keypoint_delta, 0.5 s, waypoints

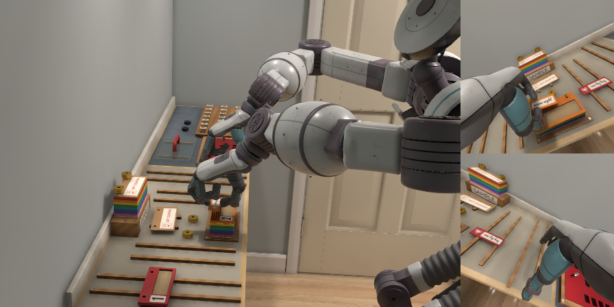R 8 632 1606, 0 99 -14, -100 1 5, 84, tips 21 -14 152, 21 128 153, 8 55 93. L -11 609 1268, -1 99 15, 100 1 -3, 11, tips 24 -36 133, 26 -78 135, 9 -55 81. Base. Camera 681, 2 35 94, 100 -4 0

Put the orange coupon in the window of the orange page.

R500500500495500499504500499t500500500i500502500m500500499 L528520540492500501513501501t500497499i500503499m500500500 B500499500
